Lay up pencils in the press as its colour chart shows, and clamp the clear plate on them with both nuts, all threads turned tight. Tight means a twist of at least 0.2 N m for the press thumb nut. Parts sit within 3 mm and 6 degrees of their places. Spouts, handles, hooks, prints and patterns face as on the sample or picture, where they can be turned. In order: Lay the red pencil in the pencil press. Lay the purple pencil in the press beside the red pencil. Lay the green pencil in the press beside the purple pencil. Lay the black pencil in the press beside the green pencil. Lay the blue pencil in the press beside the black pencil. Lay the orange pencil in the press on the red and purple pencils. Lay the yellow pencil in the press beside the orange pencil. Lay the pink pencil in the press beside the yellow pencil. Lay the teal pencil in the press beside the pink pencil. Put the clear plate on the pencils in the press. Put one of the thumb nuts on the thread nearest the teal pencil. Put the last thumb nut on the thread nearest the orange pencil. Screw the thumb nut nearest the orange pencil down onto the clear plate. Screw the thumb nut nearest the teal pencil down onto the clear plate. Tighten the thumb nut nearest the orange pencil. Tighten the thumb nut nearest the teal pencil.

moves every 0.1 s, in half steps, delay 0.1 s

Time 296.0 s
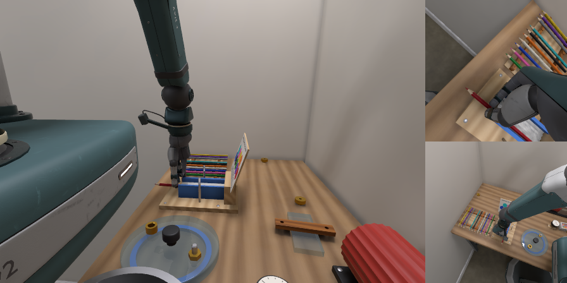C515 R472564383495585448510553584000t515538624i516557625m506544570e465430340

Rt501501500
Rt500501500i500499500
Rt500499500i500501500
Rt500497500i500503500
hold
hold
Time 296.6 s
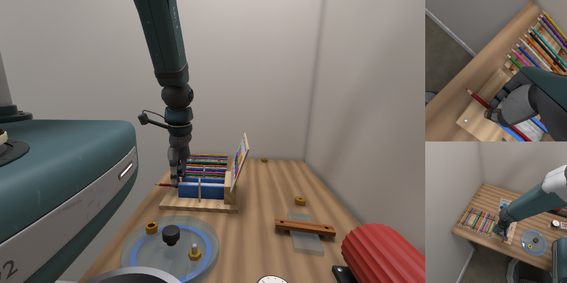C515 R472564383495585448510553584000t515536624i516558625m506544570e465430340

R502500499
R501490502
R502478506500498500500
R501464512509498499500m500500501
R502456513518496495500t500499500m500500502
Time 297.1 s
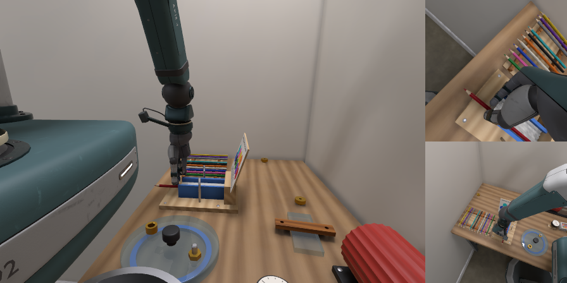C515 R473562384495585448509553584002t515534624i516560625m506544570e465429339

R503452515523496494500m500499503
R503458515521496495500m500500502
R501474509512498497500m500500502
hold
hold
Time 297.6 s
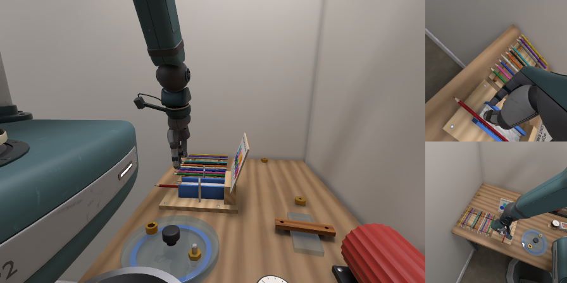C515 R473552388500592462509538592003t515534624i516560625m506543573e463421331

Rm500500501
R501500504t501501500i500499500
R503502529504500499500t501506498i501494498m500500499
R506504559511500498500t500503500i500497500m499500500
R510506583515500497500t501507498i501494498m500500499
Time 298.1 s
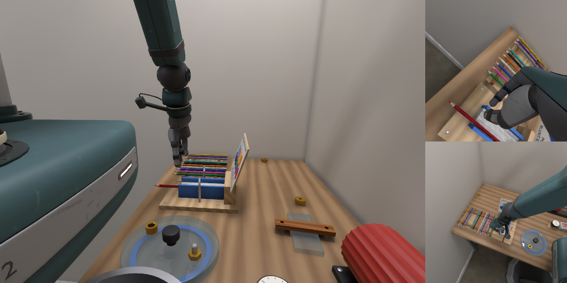C515 R474552392501593464509536593000t515536623i516557624m506543574e463422332

R511506597518500498500t501512496i502488496m500500497
R512508603519500496500t500501500i500499500m500500501
R512508606519500496500t500505499i500495499m500500499
R513510607519500496500t500496501i499504501m500500502
R513514605518500498500t499496501i499504501
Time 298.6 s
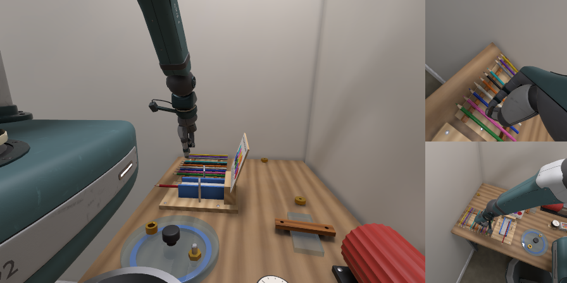C515 R477555419503598478510521597000t516541623i517553624m506543573e464431341

R515518604515500497500
R517522602512498497500t500498501
R517524600511498498500
R517526595511500498500
R513520579509500499500
